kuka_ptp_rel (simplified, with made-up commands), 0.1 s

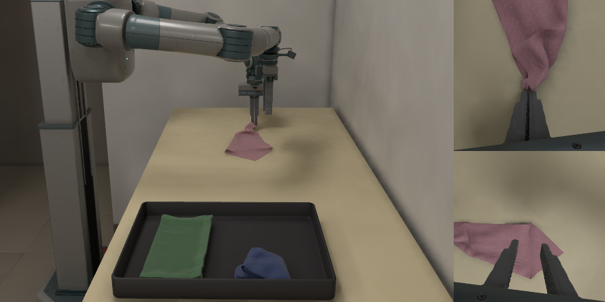R joints 85 12 -92 88 -95 87 -110, 613 17 155, -1 -1 -100, 10 -100 1, 40. L joints 77 47 -100 103 76 -73 -32, 572 278 31, 0 0 -100, -100 1 0, 2. Torso joints 763. Base. Camera 517 -1888 653, -3 94 -33, 100 3 -1

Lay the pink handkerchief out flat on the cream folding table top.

R: PTP_REL {A1 -0.75, A2 -1.37, A3 -0.41, A4 -2.47, A5 -0.54, A6 -0.91, A7 -2.84}
L: PTP_REL {A1 0.00, A2 -0.01, A3 -0.01, A4 0.07, A5 -0.04, A6 -0.03, A7 0.08}
L: GRIP(0.0)
